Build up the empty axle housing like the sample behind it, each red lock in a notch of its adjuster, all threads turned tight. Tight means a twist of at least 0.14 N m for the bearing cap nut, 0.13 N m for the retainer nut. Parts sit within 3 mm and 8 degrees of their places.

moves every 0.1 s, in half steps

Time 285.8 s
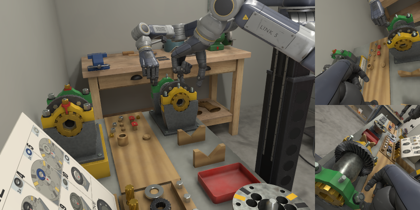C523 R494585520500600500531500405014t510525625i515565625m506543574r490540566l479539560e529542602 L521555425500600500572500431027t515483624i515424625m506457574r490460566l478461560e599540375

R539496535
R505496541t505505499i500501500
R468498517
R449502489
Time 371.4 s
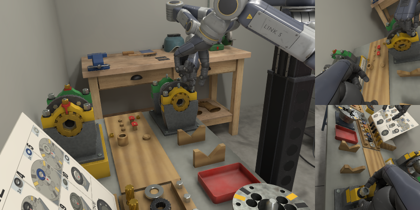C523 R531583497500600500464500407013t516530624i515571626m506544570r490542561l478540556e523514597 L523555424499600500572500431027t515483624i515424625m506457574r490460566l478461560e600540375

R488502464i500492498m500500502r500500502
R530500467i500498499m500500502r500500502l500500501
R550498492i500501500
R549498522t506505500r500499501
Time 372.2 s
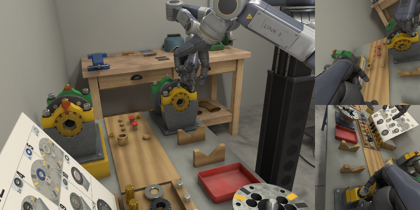C523 R531583497500600500464500407013t516529624i515571626m507544573r490541565l479539559e523513597 L523555424500600500572500431027t515483624i515424625m506457574r490460566l478461560e600540375

R488502464i499492499e464508452
R531500466i500498500m500500501r500500501e461518447
R549498491e480516473
R548498524t506505499i500501500e511506515
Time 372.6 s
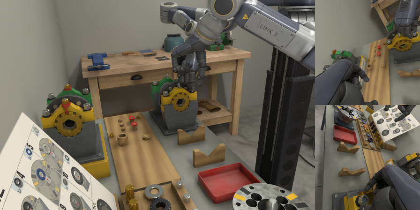C523 R533583492500600500464500407016t511523625i515564625m507544574r490541566l479539559e516516589 L521555425500600500572500431027t515483624i515424625m506457574r490460566l478461560e599540375

R514498540t506506499e534492549
R472498537t502502500e543478554
R453500513t500500501e522480521
R453504482e485492477
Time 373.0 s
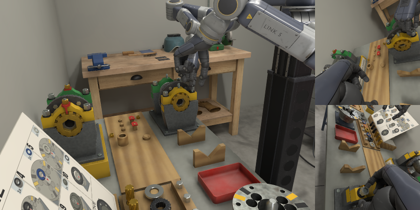C523 R533583497500600500464500407014t516529624i516573626m507544574r490541566l479539559e523513597 L523555424500600500572500431027t515483624i515424625m506457574r490460566l478461560e600540375

R488502464t499500500i500492499
R531498466i500498500
R550498490
R546498523i500501500
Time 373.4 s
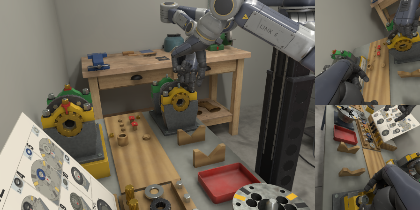C523 R534583492500600500464500407015t512524625i515564625m507544574r490541566l479539559e516515589 L521555425500600500572500431027t515483624i515424625m506457574r490460566l478461560e599540375

R514498540t505506499i500501500
R472500537t501502500e542474553
R453502513t499500500e521474522
R452502483t499499500i499494499e487492479
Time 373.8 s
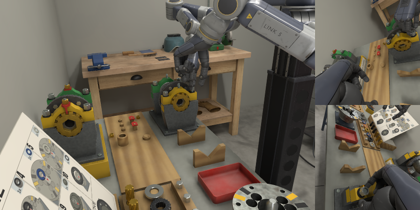C523 R531583497500600500464500407013t515529624i515571626m507544574r490541566l479539559e523512596 L523555424500600500572500431027t515483624i515424625m506457574r490460566l478461560e600540375

R488502464i500493499e465510455
R531500466i500498500e461518450
R550498490e479516472
R546498523t506505500e509506518
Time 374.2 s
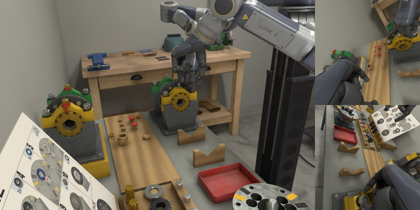C523 R534583492500600500464500407015t512524625i515564626m507544574r490541566l479539559e516514589 L521555425500600500572500431027t515483624i515424625m506457574r490460566l478461560e599540375

R514498540t505506499i500501500e534492547
R472500537t501502500l500500501e543478551
R453502513e521478525
R452502483e487492479
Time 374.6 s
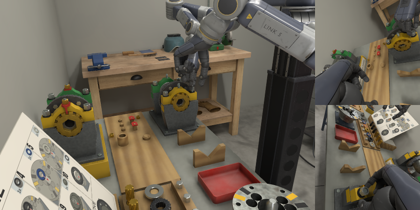C523 R533583497500600500464499407014t516529624i516573627m507544574r490541566l479539560e523512596 L523555424500600500572500431027t515483624i515424625m506457574r490460566l478461560e600540375

R488502464i499493498e465508455
R531500466i499498500e461518450
R550498490e479518472
R547498521i500501500e508508515
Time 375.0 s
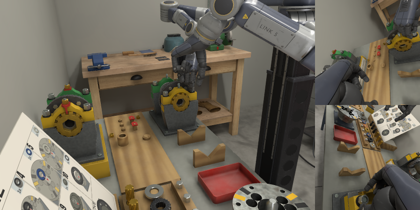C523 R534584492500600500464500407015t512524625i515565626m507544574r490541566l479539560e516514588 L521555425500600500572500431027t515483624i515424625m506457574r490460566l478461560e599540375

R512498539t504506499e534492547
R471498538t501501500i500501500e545484555
R453500513e521508531
R453502482i499493499e485524487
